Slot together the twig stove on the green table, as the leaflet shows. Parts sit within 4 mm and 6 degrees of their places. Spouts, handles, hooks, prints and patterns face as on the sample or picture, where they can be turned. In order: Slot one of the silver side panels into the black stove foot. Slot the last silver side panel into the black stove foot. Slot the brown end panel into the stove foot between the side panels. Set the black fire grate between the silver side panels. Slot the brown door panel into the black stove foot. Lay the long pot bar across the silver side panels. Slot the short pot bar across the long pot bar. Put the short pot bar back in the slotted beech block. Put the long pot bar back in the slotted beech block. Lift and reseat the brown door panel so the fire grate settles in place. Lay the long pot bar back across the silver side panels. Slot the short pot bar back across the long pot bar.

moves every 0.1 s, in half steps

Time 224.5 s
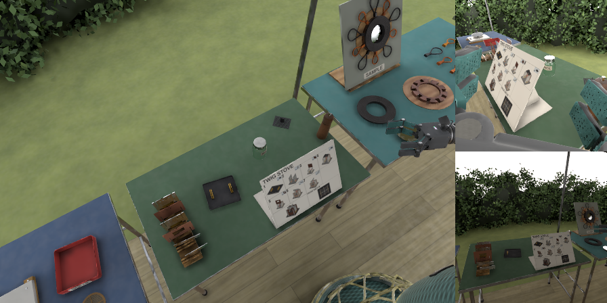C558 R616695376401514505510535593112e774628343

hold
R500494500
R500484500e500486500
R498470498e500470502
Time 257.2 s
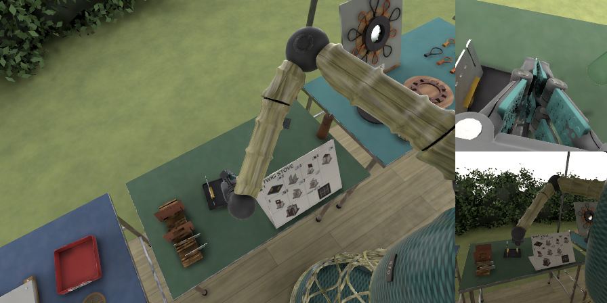C558 R475734363477564573596500530001e537623402

R502518500
R502514500
hold
hold
R502506500
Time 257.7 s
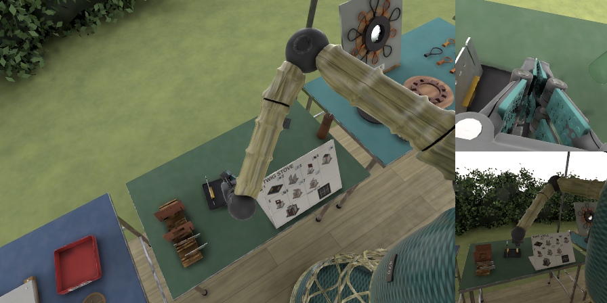C558 R475735363477564573596500530001e536623402

R500500500500500500516
R500498500
hold
hold
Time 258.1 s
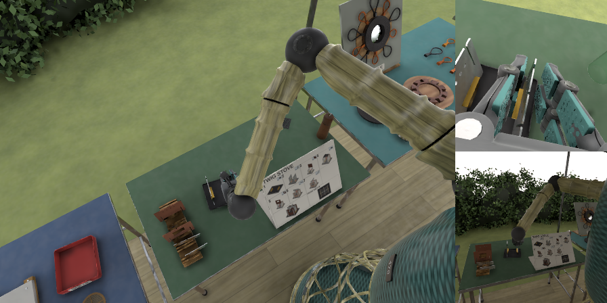C558 R475735363477564573596500530022e536623402

hold
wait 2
R500466500
R498436498500498500540
R484428493500488500540
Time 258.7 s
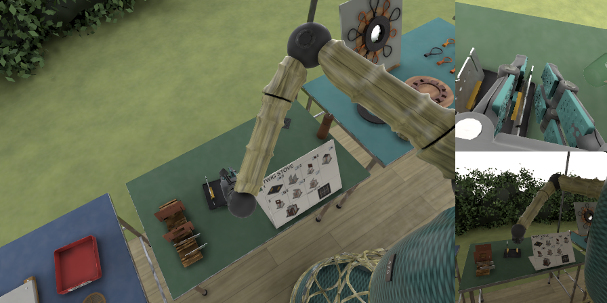C558 R475728363477564573595500530025e538618403

R471442485500478498540
R462462483500470500525
R462478481500464500500
R464490480500460500500
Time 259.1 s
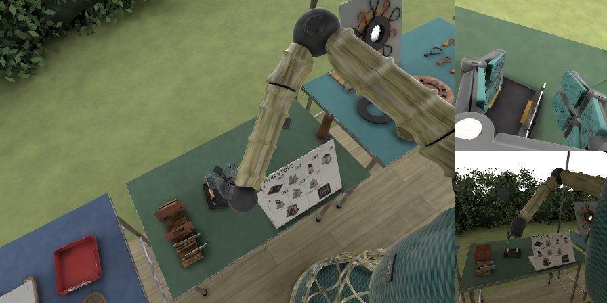C558 R468719360463565567587500549070e541610403

R464492482500460500500
R464496482498462500500
R462496481498462500500
R462496481500460500500
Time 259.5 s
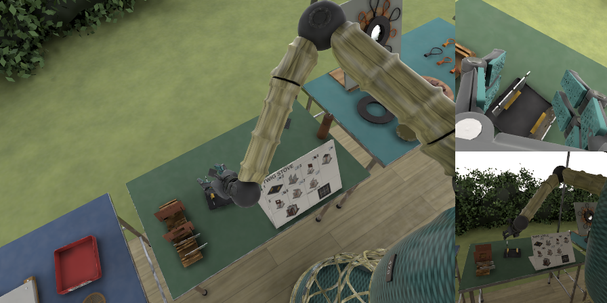C558 R460718356446565553570500572070e543606405

R462496481500460500500
R464498480498460500500
R464500480498462500500
R462500483498462502500
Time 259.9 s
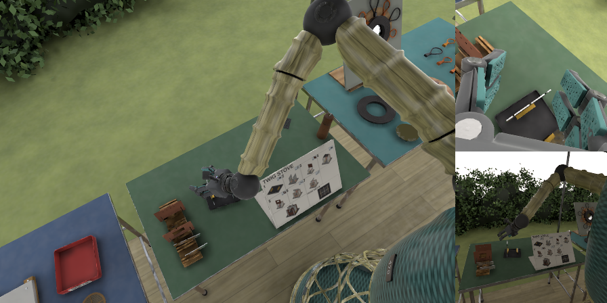C558 R452718352433565535546500589070e547604406

R462500483500460502500e514492508
R464500482500460500500
R464500480498460500500
R464502480498462500500
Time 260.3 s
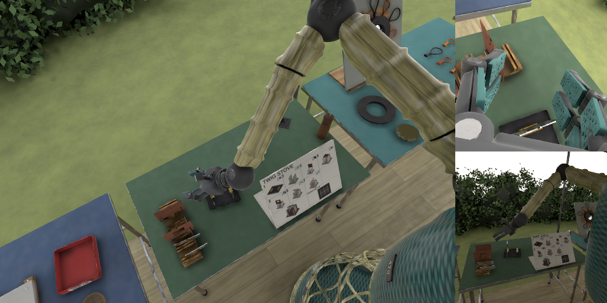C558 R444718348425565515519500598070e549603408

R466502480500460500500
R464500480500460500500
R464500480498460500500
R464500480498462498500
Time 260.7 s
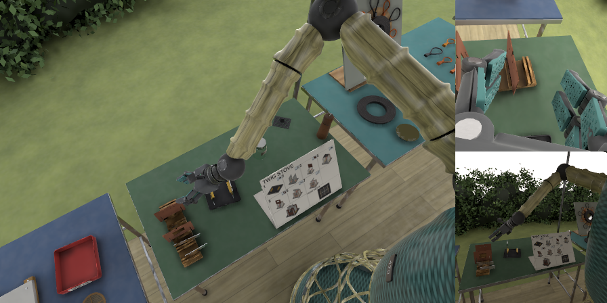C558 R437718343424565493490500600070e549603408

R464502480500462498500
R463500478500460500500
R463500478500462500500
R460500481500470500500
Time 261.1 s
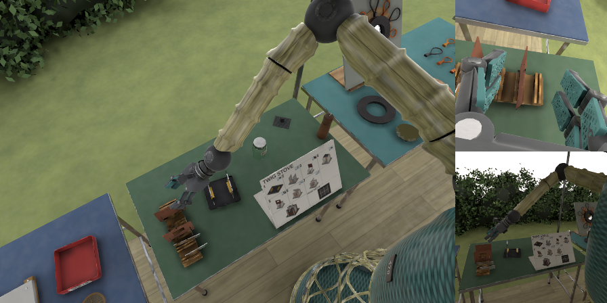C558 R429718339430565472463500593070e546602405

R459502479498478500500
R473502485498488500500
R491498496500496500500
R500496500
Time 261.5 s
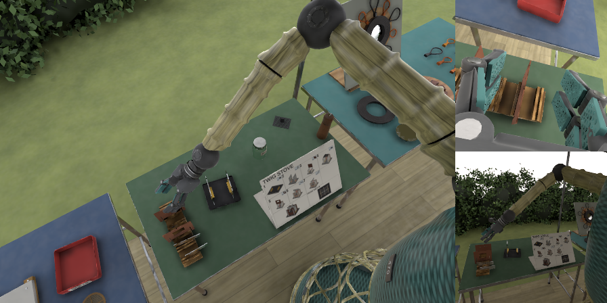C558 R423718336433565464453500588070e542604403

hold
R498506498500500500460
R491526494500500500460
R484546489500500500460
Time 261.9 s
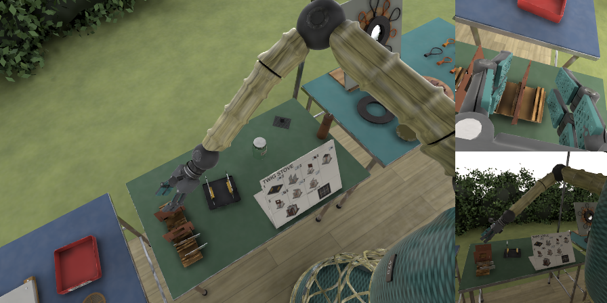C558 R422720336433565464453500588045e541606402

R481554487500500500473
R482548489
R486536492
R491524494
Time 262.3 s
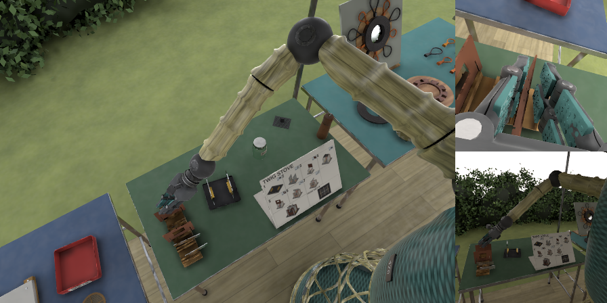C558 R419731333434565464453500588018e537615401

R495512497
R500504498
hold
R500498500500500500482
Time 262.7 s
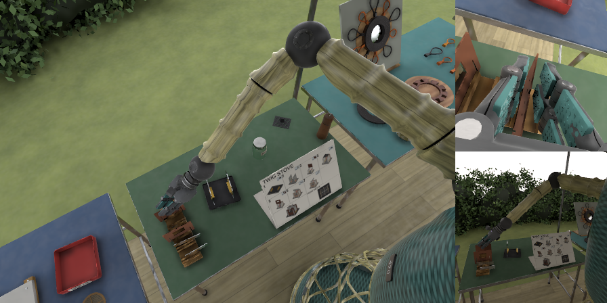C558 R418732333433565464453500588018e536617401

R500500500
hold
hold
hold
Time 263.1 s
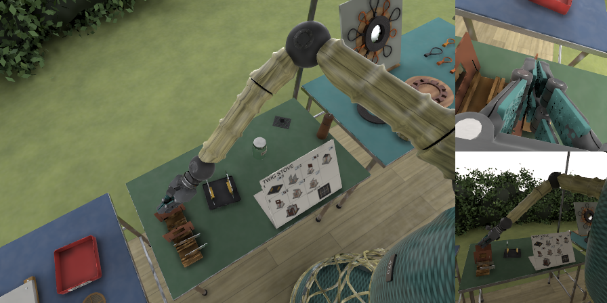C558 R418732333433565464453500588001e536617401

hold
R500482498
R500462500
R502432502500502500500
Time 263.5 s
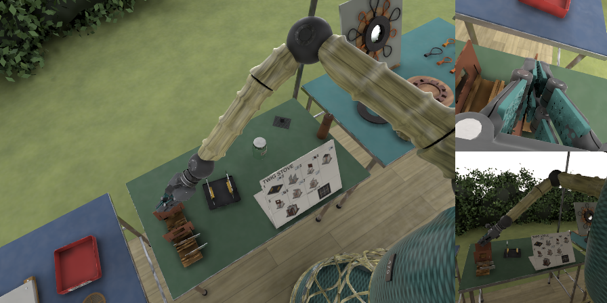C558 R418727333433565464453501588001e536614401

R509412504
R526406518500506500500
R545412532500510500500
R566432549500510500500
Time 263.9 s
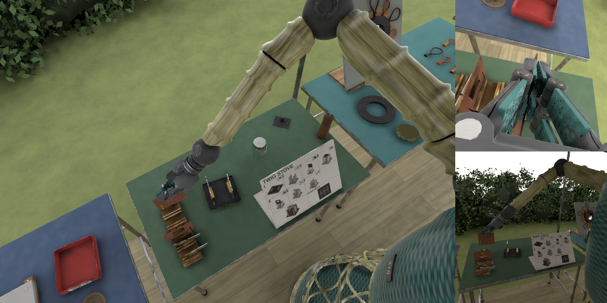C558 R425708338431565468458500591001e544596401

R581452560500510500500e580446538
R588474565500510500500
R588488565500512500500
R590498566500512498500
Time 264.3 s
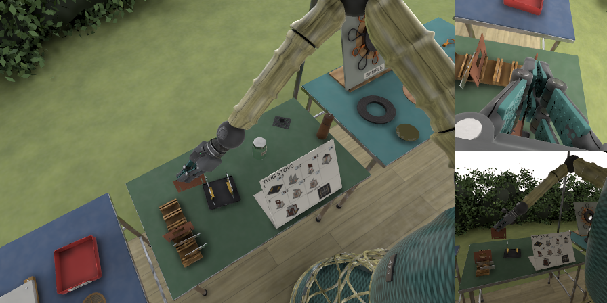C558 R443703352429565474466500594001e562589411

R590502566500510498500
R588510565500508500500
R578518556500508500500
R550528537
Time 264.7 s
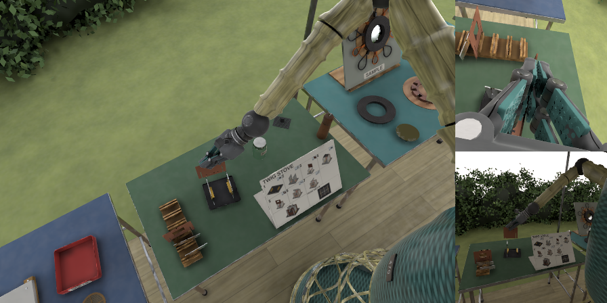C558 R461706365427565478471501596001e582591421

R519532515
R502522502
hold
R502498500
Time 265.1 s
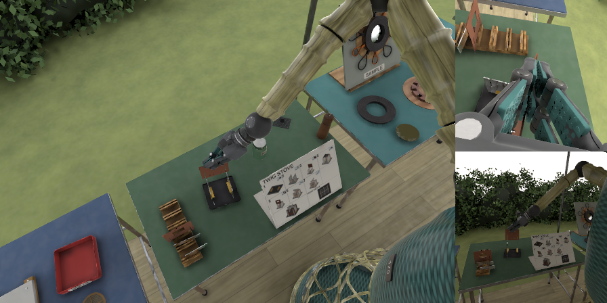C558 R462710365427565478471501596001e584595423

hold
hold
R500504500
R502508500
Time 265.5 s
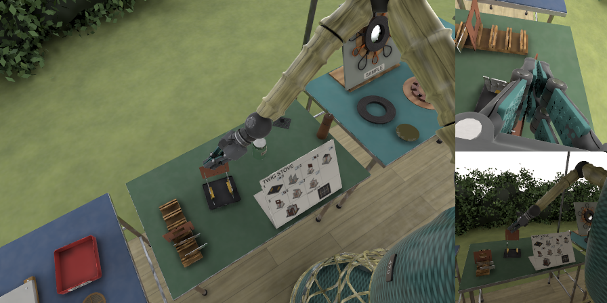C558 R462711366427565478471501596001e584595423

R502510500
R500510500
R500510498
R500508498
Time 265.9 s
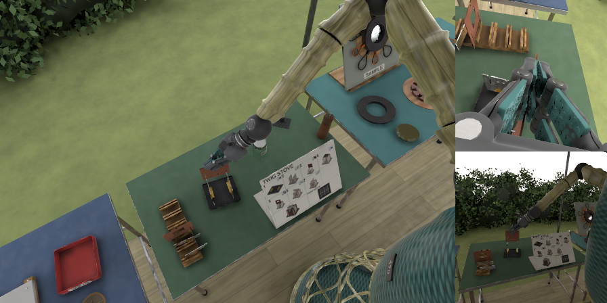C558 R462713366427565478471501596001e584598424

R502504500
hold
hold
R500500498
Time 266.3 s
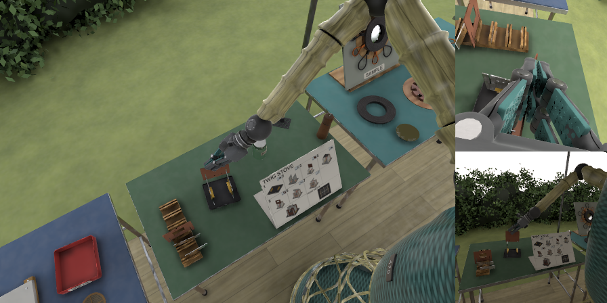C558 R462713366427565478471501596001e584599425

hold
R500512498
R502526500
R502536500
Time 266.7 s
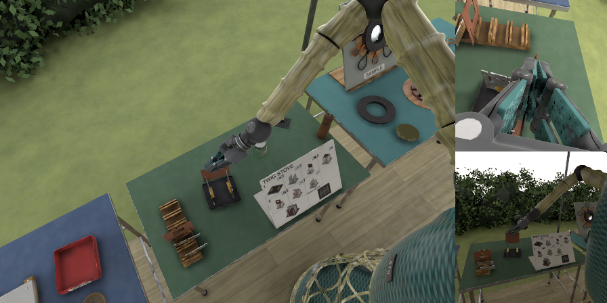C558 R462717366427565478471501596001e583602425

R500534500
R500534498
R502534500e490526502
R500534500e490526502
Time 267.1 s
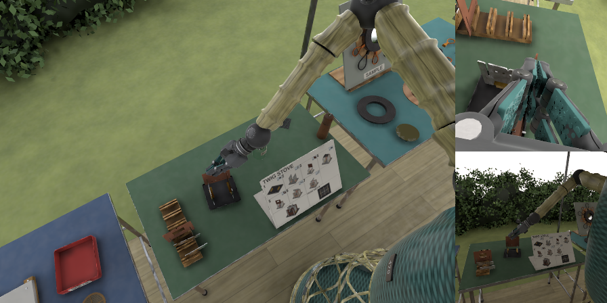C558 R462725366428565478471501596001e582609426

R500534500e495532505
R502536500e495536505
R502534500e497536505
R500528500e499532504
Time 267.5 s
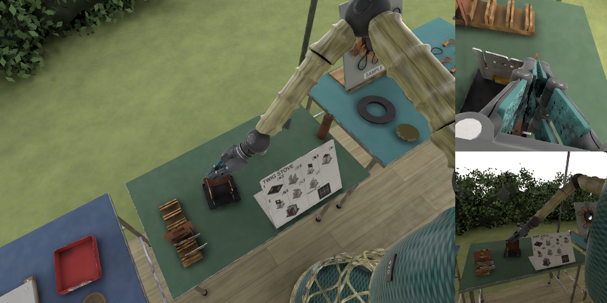C558 R462733366427565478471501596001e581616427

R500520500e501522504
R502512500e500512502
Re496504499
Re500502500
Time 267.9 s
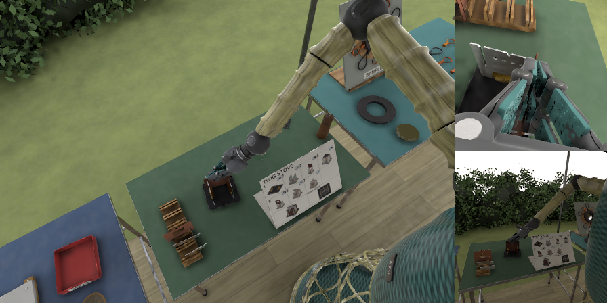C558 R462735366427565478471501596001e580619428

hold
hold
R500500500
hold
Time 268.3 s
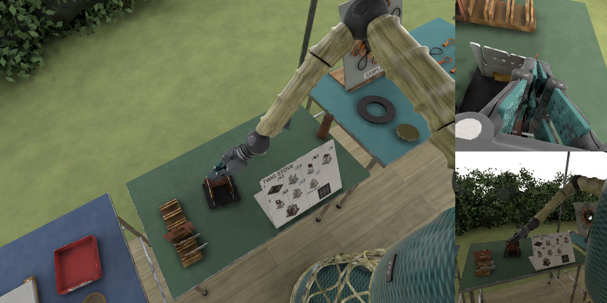C558 R462735366427565478471501596001e580618428

hold
hold
hold
hold
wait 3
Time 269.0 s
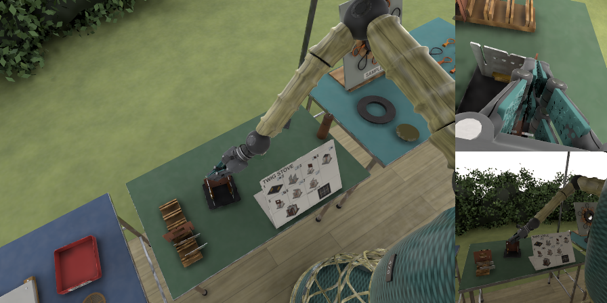C558 R462735366427565478471501596001e580618428

R500500500500500500516
hold
hold
hold
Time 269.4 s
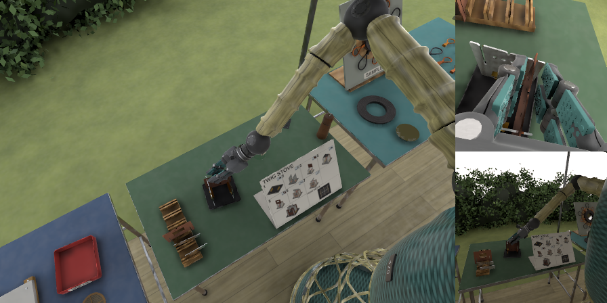C558 R462735366427565478471501596022e581619428

hold
hold
R500468498
R502438500502500500540
R520424519502504498540
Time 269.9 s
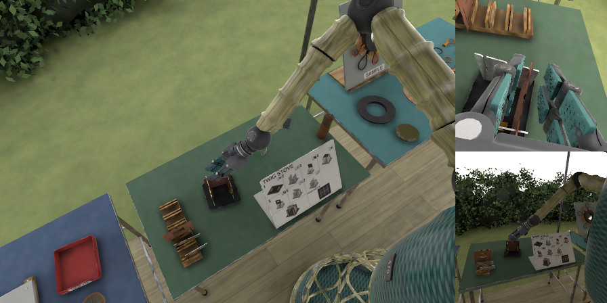C558 R463727366427565478472500596038e581612427

R541432543501506494540
R560454568502512489520
R572478580504516487500
R577494583503520485500
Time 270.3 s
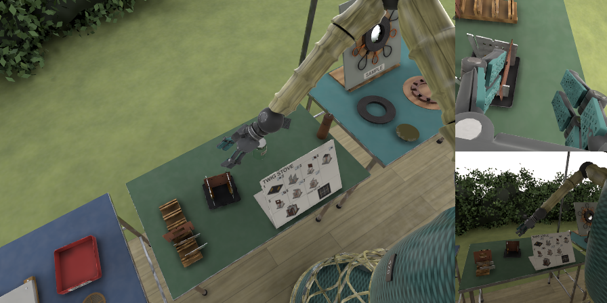C558 R476718381431571486481501598070e593596426

R579500585503520483500e537428481
R577502585503520483500e528428476
R577504585503520483500
R579506585503520483500
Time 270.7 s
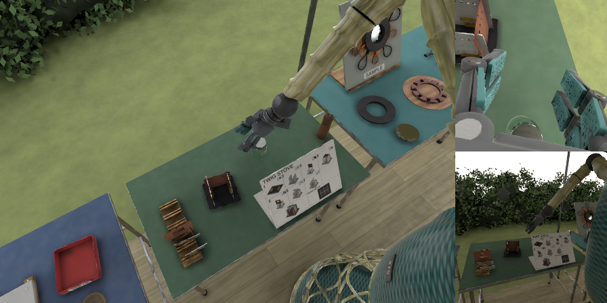C558 R493719399437578497495501600070e602583423

R579506585501520482500
R578510587501522482500
R577516585501520482500
R577524583501520482500
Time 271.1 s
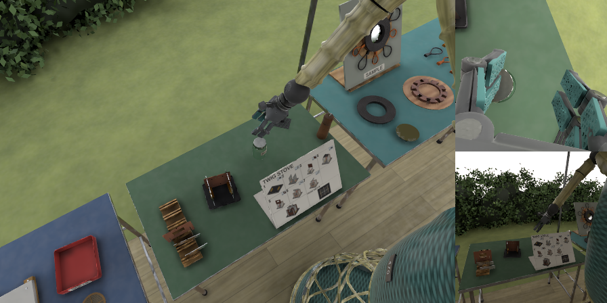C558 R509722417447585504510501600070e606573418

R577530585501520484500
R574536582499520484500
R574542580497522482500
R572548578497520484500
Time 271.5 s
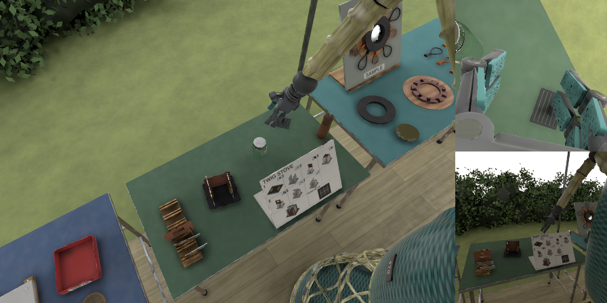C558 R525729435458590510525501597070e604570417

R569550572499516486500
R558546560500512490500
R543536545
R523518524
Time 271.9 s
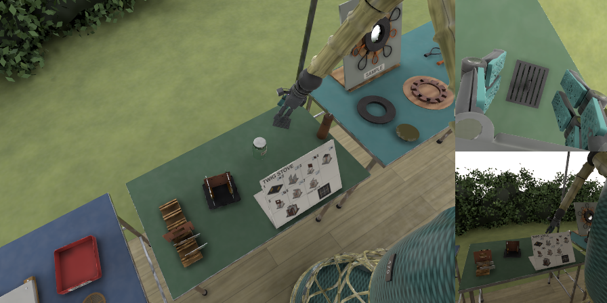C558 R536738447464593512531500595070e603575419

hold
R500498500
hold
R500502500499500496460
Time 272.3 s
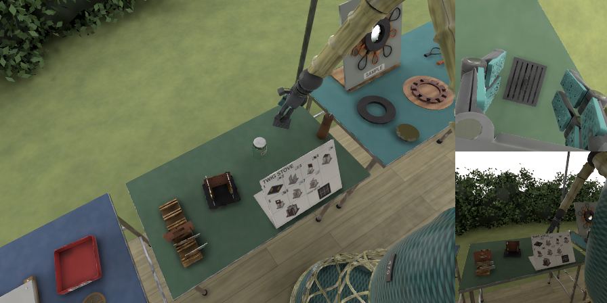C558 R537739447464593512531500595070e603576420

R502514500495500487460
R502528498491500475460
R499534494490500469463e328502441
R501534494490500467500e331518436
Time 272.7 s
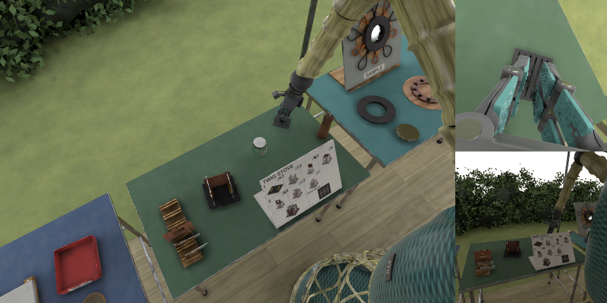C558 R537745447481598506531500595018e578575412

R503534495491500473500
R504538497495500483500
R502534498
R502524500500500498500
